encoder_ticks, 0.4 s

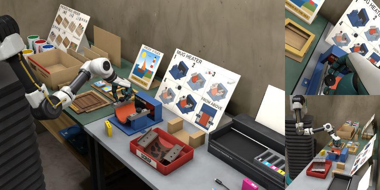R joints 2 23 104 3 -75 33, 450 -389 108, -1 -1 -100, 89 -46 0, 30, tips 15 24 124, 24 69 125, 6 69 125, -10 40 62, -22 39 57. Torso joints 440. Base. Camera -769 -1297 952, 74 48 -48, 54 -84 0
2076,2309,3236,2088,1198,2419,30,15,24,124,24,69,125,6,69,125,-10,40,62,-22,39,57,440,0,0,2048

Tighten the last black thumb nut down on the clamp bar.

2062,2509,3211,2604,1317,1904,30,15,24,124,24,69,125,6,69,125,-10,40,66,-21,39,59,440,0,0,2048
